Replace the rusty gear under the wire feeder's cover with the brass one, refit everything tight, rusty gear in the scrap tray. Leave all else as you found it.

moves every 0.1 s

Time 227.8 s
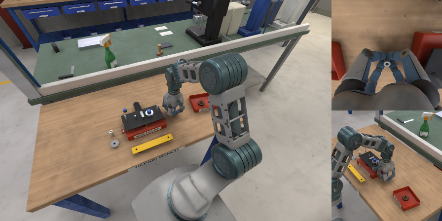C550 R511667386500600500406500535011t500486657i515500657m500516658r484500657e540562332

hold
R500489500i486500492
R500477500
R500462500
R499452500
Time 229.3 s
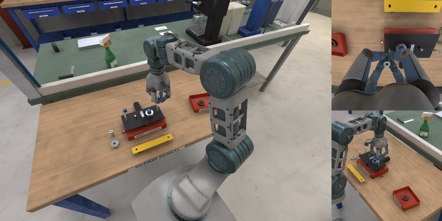C550 R492632377500600500406500535011t500486657i515500657m500516657r484500657e538554322

R495507497
hold
hold
hold
hold
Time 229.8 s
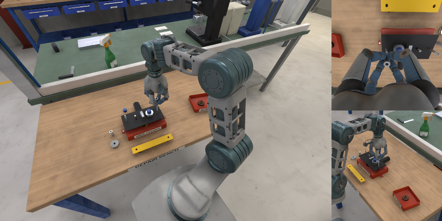C550 R491634376500600500406500535011t500486657i515500657m500516657r484500657e537555323

hold
R500501500
R501503500
R501506500
R500508500
R500506500
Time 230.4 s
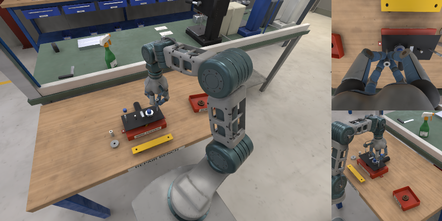C550 R491636376500600500406500535011t500486657i515500657m500516657r484500657e537555323

hold
R500500500
hold
R500501500
R500508500t500508496i486501493m499484491r515501492
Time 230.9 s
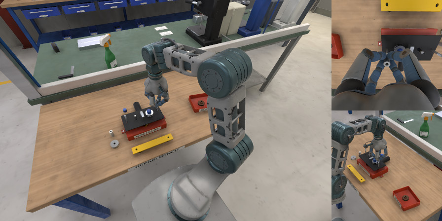C550 R491637376500600500406500535011t500486657i515500657m500516657r484500657e537555323

R500516500
R500522500
R500523500
R500519500
R500515500t500506497i489501495m499488494r511501494
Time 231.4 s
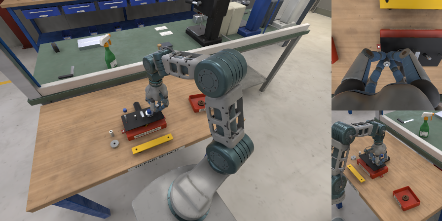C550 R491647376500600500406500535011t500485657i515500657m500516657r484500657e535556325

R500508500t500502499i496500498m500496498r504500498
Rt500499500i501500500m500501500r499500500
Rt500497500i503500500m500503500r497500500
Rt500495500i505500500m500505500r495500500
Rt500491500i509500500m500508500r492500500
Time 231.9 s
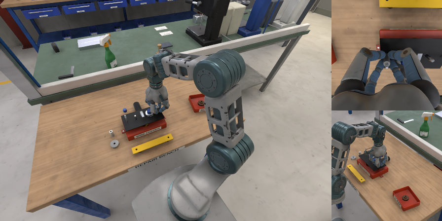C550 R491649376500600500406500535020t500481657i519500658m500520657r481500657e534557326

Rt500493500i507500500m500506500r494500500
Rt500496500
Ri501500500m500501500
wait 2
R500489500
R500477500
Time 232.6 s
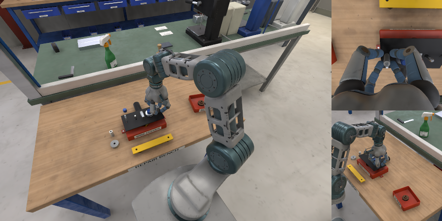C550 R491649376500600500406500535030t500476657i524500658m500524657r476500657e535556325

R498472499
R495475497t500494500i506500500m500506500r494500500
R486483489t500486500i514500500m500514500r486500500
R475490481
R465494474
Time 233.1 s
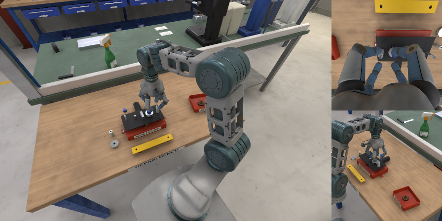C550 R485636372500600500406500535051t500464657i534500658m500535658r466500657e535554322

R459496470
R457497468
R456498467e480505498
R456499468
R457500468
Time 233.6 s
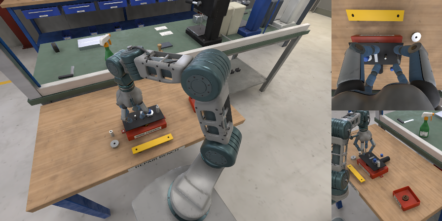C550 R465635357500600500407500536058t500462657i538500658m500538658r462500657e524555321

R459500469
R462501471
R469502477
R476506482
R482511486
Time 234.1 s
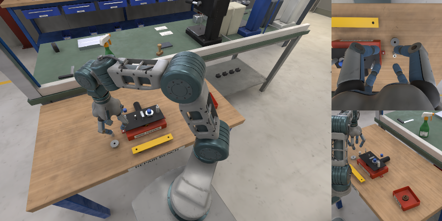C550 R444636341501600500407501536058t500462657i538500658m500538658r462500657e512557321

R485516489
R487522491
R490527493
R493532495
R496535496e489512500
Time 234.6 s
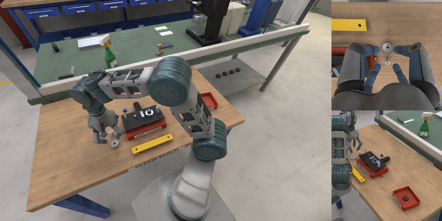C550 R438647337500600500407500536058t500462657i538500658m500538658r462500657e504560321

R498533498
R500527499
R500516500
hold
hold
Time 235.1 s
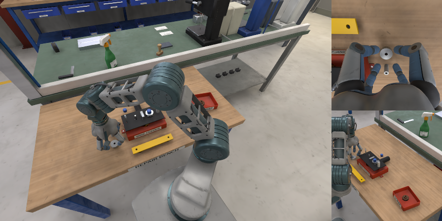C550 R437660336500600500406500535058t500462657i538500658m500538658r462500657e501564321

hold
hold
R500509500
R499517500
R499518500
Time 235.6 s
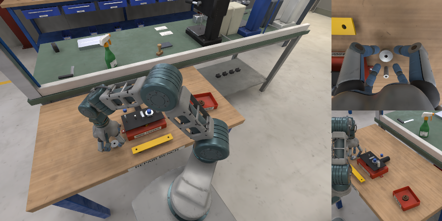C550 R437664336500600500406500535058t500462657i538500658m500538658r462500657e500565322

R500514500
R501508500
hold
hold
R500500500t500504500i495500500m500495500r505500500
hold
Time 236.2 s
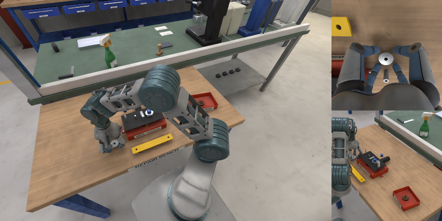C550 R437668336500600500406500535054t500463657i536500658m500537658r464500657e498566322

Rt500504500i495500500m500495500
Rt500504500i495500500m500495500r505500500
Rt500504500i495500500m500495500r505500500
Rt500504500i495500500m500495500
Rt500504500i495500500m500495500r505500500
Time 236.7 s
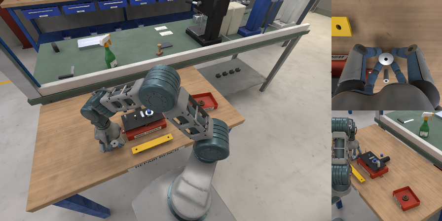C550 R437668336500600500406500535042t500469657i530500658m500530658r470500657e498566322

Rt500504500i495500500m500495500r505500500
Rt500502500i495500500m500495500r502500500
Rt500499500i499500500m500498500r499500500
Rt500506498i491500496m500492496r509500496
Rt500511495i483500492m500484492r518500492
Rt500512495
Rt500510496
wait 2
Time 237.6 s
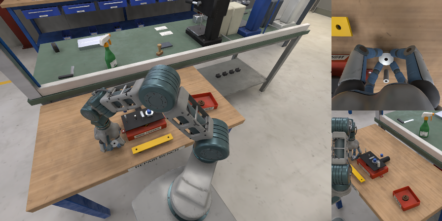C550 R437668336500600500406500535034t500472657i526500657m500525657r472500657e498567322

R500488500
R500475500
R501460500
R502450501t500510496i483500492m500484493r518500493
R502446503t500512495i481500491m500482491r520500491
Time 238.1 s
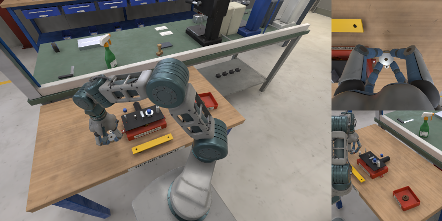C550 R438649336500600500406500535034t500472657i526500657m500525657r473500657e504561321

R503449504t500513494i479500489m500480490r522500490
R506459506t500514494i478500489m500479489r523500489
R508469509e510497500
R513482515
R519493521
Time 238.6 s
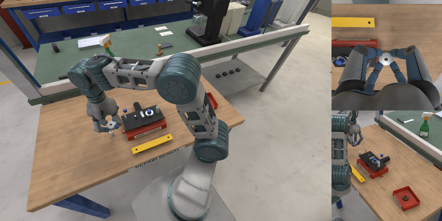C550 R443633342500600500406500535034t500472657i525500657m500525657r473500657e510558321

R527498530
R533500537
R534502537
R530505532
R523509525
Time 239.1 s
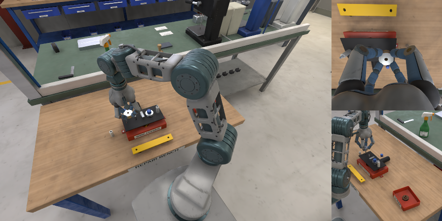C550 R458635359500600500406500535034t500472657i525500657m500525657r473500657e520556324

R517512519
R510516512
R505516506
R503511502
hold
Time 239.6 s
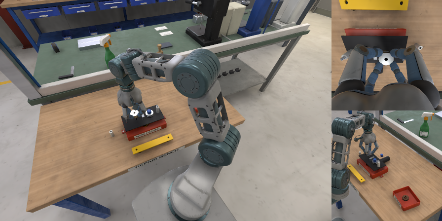C550 R463642364500600500406500535034t500472657i525500657m500525657r473500657e521557326

hold
hold
R499501500
R499503500
R500506500
R500507500i478499489m499479490r523499489
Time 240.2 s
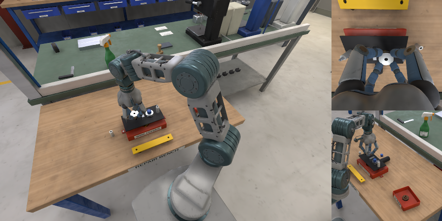C550 R462643364500600500406500535034t500472657i525500657m500525657r473500657e521558326

R501505500
hold
hold
Ri478499489m499479490r523499489
R499500500i478499489m499479490r523499489
R500506500i478499489m499479490r523499489
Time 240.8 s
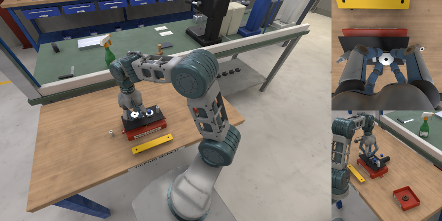C550 R462645364500600500406500535034t500472657i525500657m500525657r473500657e520558327

R500513500i478499489m499479490r523499489
R500514500i478499489m499479490r523499489e499507500
R500512500t500510496i483499492m499484493r518499492e498506501
R500506500t500504499i494500498m500494498r506500498
Rt500499500i501500500m500501500r499500500
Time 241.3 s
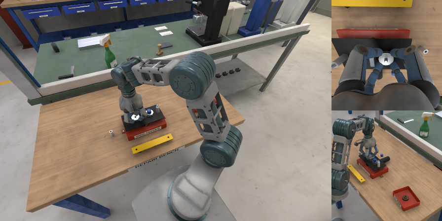C550 R462650364500600500406500535036t500471657i527500657m500526657r472500657e519560327

Rt500497500i503500500m500503500r497500500
Rt500495500i505500500m500505500r495500500
Rt500485500i516500500m500517500r486500500
Rt500483500m500515500r486500500
Rt500485500i510500500m500511500r491500500
Rt500497501
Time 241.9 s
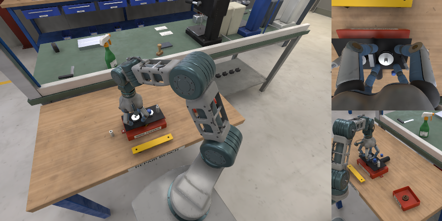C550 R462650364500600500406500535068t500454657i541500658m500541657r458500657e519560327

Rt500504501m500501500
hold
Rt500503500
hold
hold
R500488500
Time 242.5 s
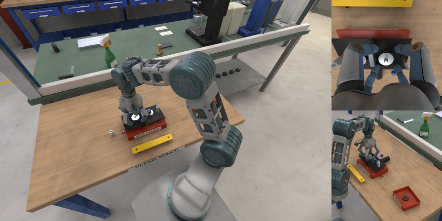C550 R462650364500600500406500535066t500458658i542500658m500542657r458500657e519560327

R500476501
R498470503
R494470506
R490477512
R486485518t500507500i494500500m500494500r506500500
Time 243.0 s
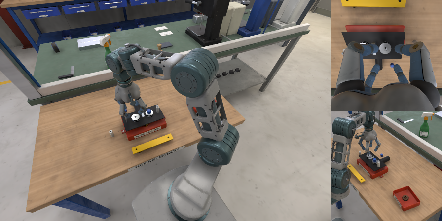C550 R460636367500600500406500535066t500458658i542500658m500542657r458500657e519558328

R479494526t500513500i488500500m500488500r512500500
R473499534t500513500i488500500m500488500r512500500
R470501538t500502499i497500499m500498499r502500499
R471501537t500507498i489500497m500490497r510500497
R477504529t500503499i496500499m500497499r503500499e474519521
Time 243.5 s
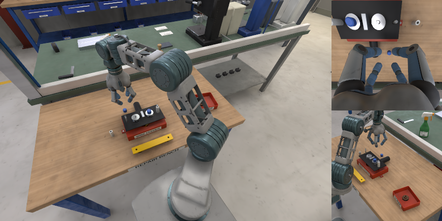C550 R447635384500600499406501535044t500469657i531500657m500532657r468500657e504565340

R483509520t500510497i488500496m500488496r512500496
R490518514t500511495i484500493m500484493r517500493
R492528510t500499501i500500501m500501501r499500501
R494539507t500501500i496500499m500497500r503500500
R496544504t500492504i511500505m500510505r490500505
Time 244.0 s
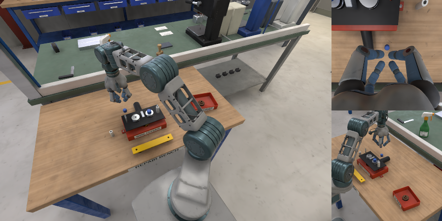C550 R441645391500600499406501535024t500478655i519500653m500521653r480500653e496573347

R498540502
R500531501m500506503
R500516500
R500505500
R500500500
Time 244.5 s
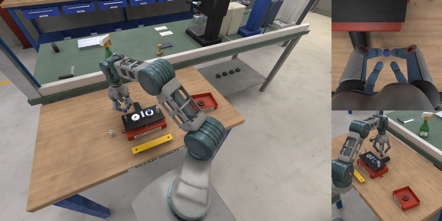C550 R440660392500600500406500535037t500472657i528500657m500528657r472500657e494577348

hold
hold
hold
R500508500
R500516500
R500518500e499510502
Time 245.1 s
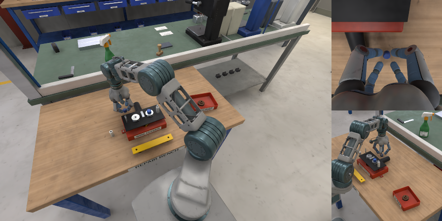C550 R440665392500600500406500535037t500472657i528500657m500528657r472500657e494578349

R501515500
R501508500
R500503500
hold
Rt500505500i496500500m500495500r504500500
hold
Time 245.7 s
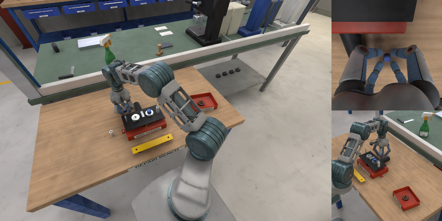C550 R440668392500600500406500535037t500472657i528500657m500528657r472500657e494580349

Rt500505500i496500500m500495500
Rt500505500i496500500m500495500r504500500
Rt500505500i496500500m500495500r504500500
Rt500505500i496500500m500495500r504500500
Rt500505500i496500500m500495500r504500500
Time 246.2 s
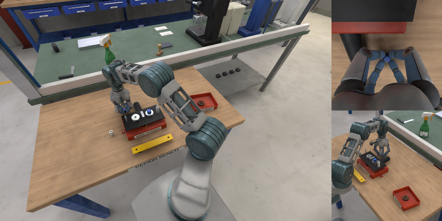C550 R440668392500600500406500535020t500481658i521500657m500520658r479500657e494580349

Rt500501500i496500500m500499500r504500500
Rt500500499i495500500r504500500
Rt500502499i499500500m500497499r499500500
Rt500510495i488500494m500485493r511500494
Rt500518491i477500486m500474485r523500487
Rt500523487i468500479m500466478r531500480
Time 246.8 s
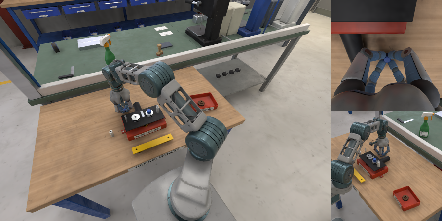C550 R440668392500600500406500535016t500483657i518500657m500518658r483500656e494580349

Ri470500480
Rt500521488r529500481
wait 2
R500490500
R500477500
R500463499
R501455497
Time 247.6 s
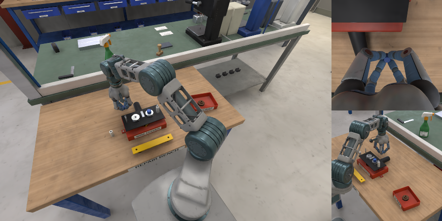C550 R440659392500600500406500535015t500484657i518500657m500518657r483500656e495577348

R503456496
R505461494
R507470492
R509478489
R514487483
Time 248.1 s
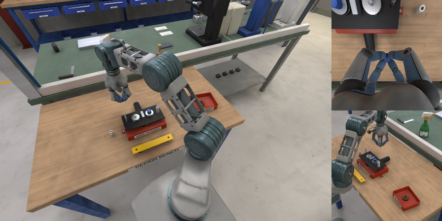C550 R443641389500600500406500535015t500484657i518500657m500518657r483500656e500568344

R519495477e523491483
R525499469e529489478
R531500463
R532499460
R530500463
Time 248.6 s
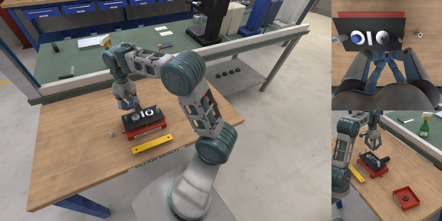C550 R455639374500600501406500535015t500484657i518500657m500518657r483500656e516561331

R521505474
R511509486
hold
R500502499
hold
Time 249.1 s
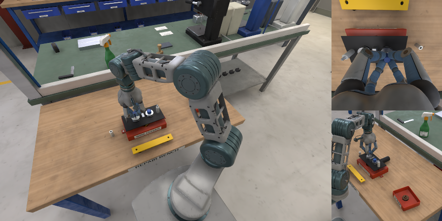C550 R463641364500600500406500535015t500484657i518500657m500518657r483500656e521558326

hold
R501501501
R501503501
R501507501
R501509500
R500506500
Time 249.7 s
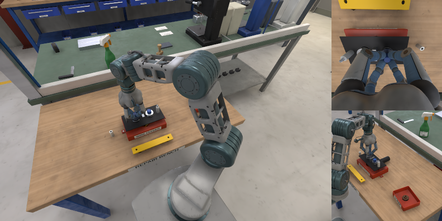C550 R463644364500600500406500535015t500484657i517500657m500518657r483500656e521558326

hold
hold
hold
R500504500t500527483i461500470m500458468r538500471
R500508500t500529481i459500466m500456465r540500468
R500510500i458500466
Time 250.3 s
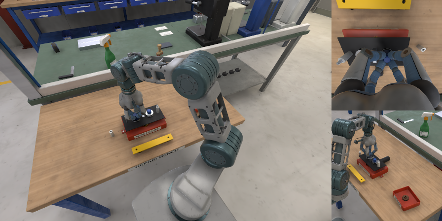C550 R463646364500600500406500535015t500484657i517500657m500518657r483500656e521559326

R500512501
R501515501
R501518501t500530480r540500468
R500519501
hold
